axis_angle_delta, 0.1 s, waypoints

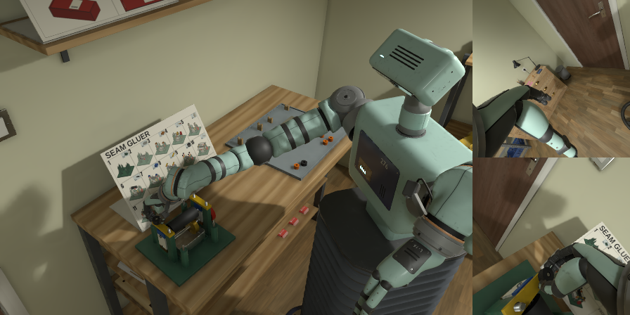R 661 -159 158, 0 1 -100, 73 -68 0, 20, tips 12 23 104, 20 55 105, 6 56 105. L 318 393 475, 0 0 -100, -94 -34 0, 81, tips 13 10 103, 18 -89 104, 3 -90 105. Base. Camera 608 659 992, -18 -77 -61, -97 23 0

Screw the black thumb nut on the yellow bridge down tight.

right position: 0.0 -0.1 0.0; rotation: -0.03 0.17 0.98 2.2; gripper: 1.9; thumb: 0.1 0.1 0.0; index: 0.0 0.0 0.0; middle: 0.0 0.0 0.0
left position: 0.0 -0.1 0.0; rotation: 0.84 -0.36 -0.41 0.1
base: 0.0 0.0 0.0
